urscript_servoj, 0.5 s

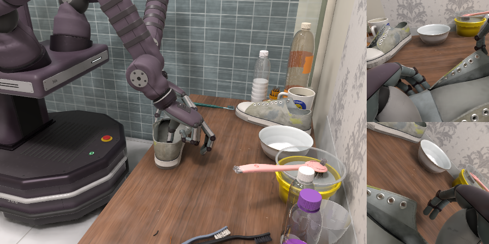R joints -7 51 -16 101 -8 -9 -12, 667 -242 49, 1 -5 -100, 97 23 0, 69, tips 12 4 139, 23 87 141, 7 87 140, -8 32 70, -22 32 63. L joints 6 64 30 110 37 -44 -26, 568 -68 34, 11 -49 -87, -97 -23 0, 96, tips 15 13 140, 21 -98 140, 4 -97 141, -13 -92 136, -28 -94 121. Torso joints 228. Camera 879 -966 521, -26 85 -46, 96 29 0
servoj([-0.1241, 0.8983, -0.2775, 1.7629, -0.1386, -0.1539, -0.2022]) # right
rq_move(102) # right
set_thumb([0.012, 0.004, 0.139]) # right
set_index([0.023, 0.087, 0.141]) # right
set_middle([0.007, 0.087, 0.140]) # right
set_ring([-0.008, 0.032, 0.070]) # right
set_little([-0.022, 0.032, 0.063]) # right
servoj([0.1125, 1.1184, 0.5307, 1.9176, 0.6374, -0.7750, -0.4601]) # left
rq_move(40) # left
set_thumb([0.015, 0.013, 0.140]) # left
set_index([0.021, -0.098, 0.140]) # left
set_middle([0.004, -0.097, 0.141]) # left
set_ring([-0.013, -0.092, 0.136]) # left
set_little([-0.028, -0.094, 0.121]) # left
set_torso([0.228])

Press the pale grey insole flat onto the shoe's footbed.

servoj([-0.1316, 0.8951, -0.2838, 1.8400, -0.1163, -0.2301, -0.2178]) # right
rq_move(71) # right
set_thumb([0.019, -0.010, 0.140]) # right
set_index([0.024, 0.087, 0.140]) # right
set_middle([0.006, 0.087, 0.140]) # right
servoj([0.1106, 1.1169, 0.5296, 1.9146, 0.6460, -0.7701, -0.4638]) # left
rq_move(73) # left
set_thumb([0.016, -0.002, 0.142]) # left
set_index([0.021, -0.088, 0.141]) # left
set_middle([0.004, -0.094, 0.140]) # left
set_ring([-0.012, -0.091, 0.136]) # left
set_torso([0.227])
